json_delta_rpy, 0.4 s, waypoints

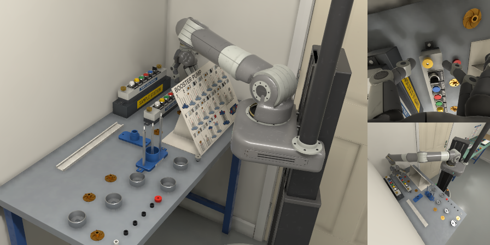R 454 -616 936, 1 -1 -100, -84 54 -2, 62, tips 0 -43 175, 30 123 158, 0 42 178, -30 123 159. Base. Camera 138 1292 1903, 13 -84 -53, -98 -19 6

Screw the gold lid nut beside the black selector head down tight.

{"arm": {"position": {"x": 0.2, "y": -0.4, "z": 11.5}, "grip": 0.40, "thumb": {"thumb_x": 0.0, "thumb_y": -0.2, "thumb_z": 0.0}, "index": {"index_x": 0.0, "index_y": 2.3, "index_z": -1.4}, "middle": {"middle_x": 0.0, "middle_y": -1.4, "middle_z": 0.0}, "ring": {"ring_x": 0.0, "ring_y": 1.9, "ring_z": -1.8}}, "base": {"forward": 0.1, "left": 0.0, "turn_left": 0.0}}
